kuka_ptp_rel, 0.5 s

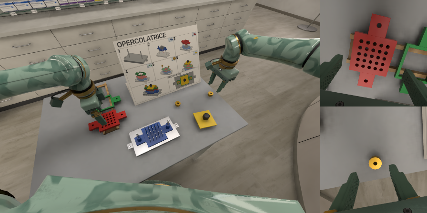R joints 101 30 -110 68 -105 89 -111, 592 -235 79, -1 0 -100, 86 51 0, 52. L joints 80 64 -81 126 115 -108 36, 383 273 90, 0 0 -100, 87 50 0, 100. Torso joints 331. Base. Camera 141 6 497, 58 5 -81, 8 -100 0

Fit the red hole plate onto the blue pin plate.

L: PTP_REL {A1 -3.69, A2 -0.73, A3 -0.64, A4 -0.70, A5 -5.18, A6 3.05, A7 -1.24}
